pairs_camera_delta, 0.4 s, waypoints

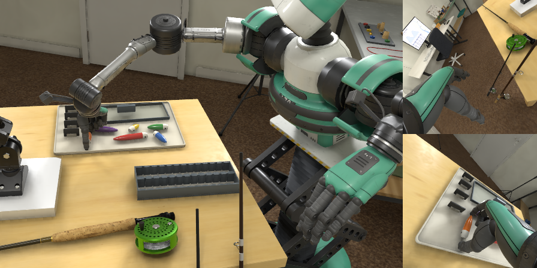R -334 10 1226, -9 85 51, -10 -52 85, 50, tips 15 3 124, 15 91 126, 6 44 74, -10 40 66, -21 39 59. L 217 140 697, -8 86 51, 87 -19 45, 96, tips 15 12 123, 21 -106 124, 4 -106 125, -13 -107 122, -28 -104 102. Base. Camera 1428, 9 -85 -52

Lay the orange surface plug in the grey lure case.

R: position x=+0 y=+0 z=+0 rotation rx=-0.1 ry=+0.0 rz=+0.0 grip=-8 thumb thumb_x=+0 thumb_y=+6 thumb_z=+0 index index_x=+0 index_y=-4 index_z=+0 middle middle_x=+1 middle_y=+0 middle_z=+0 ring ring_x=+0 ring_y=+0 ring_z=+0 little little_x=+0 little_y=+0 little_z=+0 | L: position x=+0 y=+0 z=+0 | base forward=+0 left=+0 turn_left=+0.0
